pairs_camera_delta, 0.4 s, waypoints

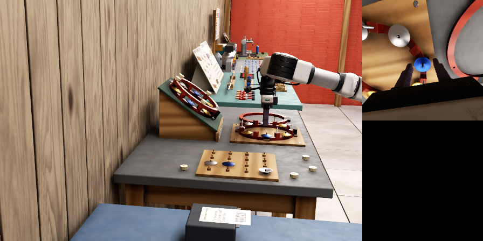R 364 4 1946, -1 97 24, 15 -24 96, 52. Base. Camera 490, 1 -97 -23

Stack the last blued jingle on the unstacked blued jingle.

position x=+0 y=-7 z=-2 grip=+2 | base forward=+0 left=+0 turn_left=+0.0
